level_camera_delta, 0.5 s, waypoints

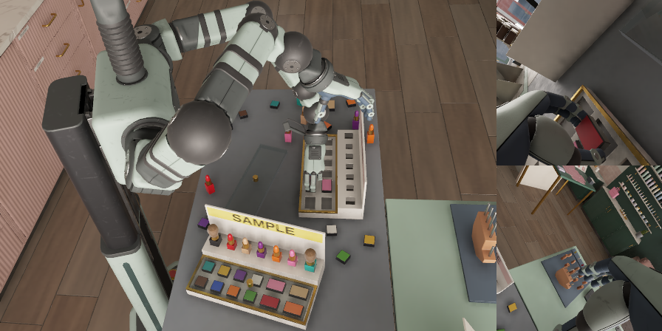R 118 671 757, 0 100 0, 99 0 17, 81, tips 13 -10 103, 18 89 104, 3 90 105, -11 90 102. L 69 1072 937, 0 100 0, 12 0 99, 39, tips 13 -12 104, 20 -64 105, 6 -64 105, -8 -36 47. Base. Camera 1120, -8 72 69, 99 10 0

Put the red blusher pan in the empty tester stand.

R500500500500500500500 L500501502500500500485t501488498i499506499m500507498r500500500 B500500500
